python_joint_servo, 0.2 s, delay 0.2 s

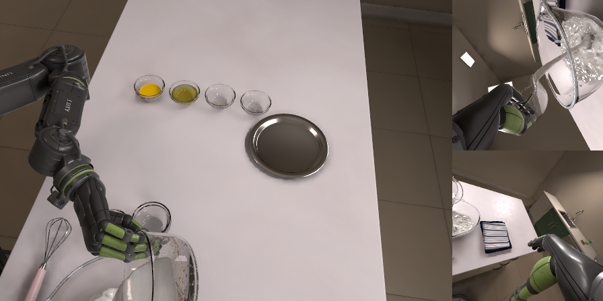R joints 144 16 -84 91 -74 100 -103, 361 8 397, 0 0 -100, 100 0 0, 96, tips 15 -12 123, 21 106 124, 4 106 125, -13 107 122, -28 104 102. L joints -47 73 60 132 32 -42 -15, 457 463 206, 69 65 -33, -72 68 -17, 0, tips 18 -37 124, 22 -51 125, 8 -49 125, -12 -52 122, -26 -61 109. Torso joints 389. Camera 726 372 839, -44 39 -81, 60 80 5
right.servo_j([2.509, 0.277, -1.473, 1.582, -1.283, 1.739, -1.796])
right.gripper.move(0.096)
right.move_thumb(0.015, -0.012, 0.123)
right.move_index(0.021, 0.106, 0.124)
right.move_middle(0.004, 0.106, 0.125)
right.move_ring(-0.013, 0.107, 0.122)
right.move_little(-0.028, 0.104, 0.102)
left.servo_j([-0.829, 1.279, 1.041, 2.310, 0.552, -0.741, -0.265])
left.gripper.move(0.000)
left.move_thumb(0.018, -0.037, 0.124)
left.move_index(0.022, -0.051, 0.125)
left.move_middle(0.008, -0.049, 0.125)
left.move_ring(-0.012, -0.052, 0.122)
left.move_little(-0.026, -0.061, 0.109)
torso.move(0.389)

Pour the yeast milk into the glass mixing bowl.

right.servo_j([2.510, 0.277, -1.473, 1.583, -1.283, 1.739, -1.796])
left.servo_j([-0.805, 1.262, 0.927, 2.368, 0.243, -0.738, -0.239])
left.move_thumb(0.021, -0.078, 0.101)
left.move_index(0.019, -0.030, 0.114)
left.move_middle(0.005, -0.039, 0.119)
left.move_ring(-0.011, -0.046, 0.119)
left.move_little(-0.028, -0.059, 0.109)
